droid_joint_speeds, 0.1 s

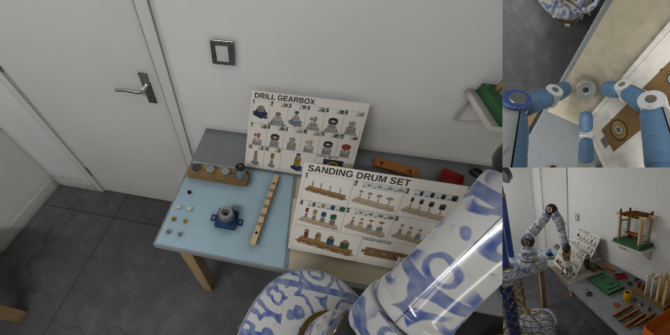R joints 30 34 -20 131 32 20 -79, 291 -250 40, 0 0 -100, 100 4 0, 40, tips 0 -28 147, 24 14 147, -24 14 147. Torso joints 582. Base. Camera 15 166 781, 61 13 -78, 20 -98 0

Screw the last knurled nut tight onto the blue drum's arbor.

[0.16, 0.17, 0.17, -0.05, 0.08, -0.14, -0.09, 0.72, 0.000, 0.000, 0.000, 0.000, 0.000, 0.000, 0.000, 0.000, 0.000, 0.000, 0.000, 0.000, 0.00]
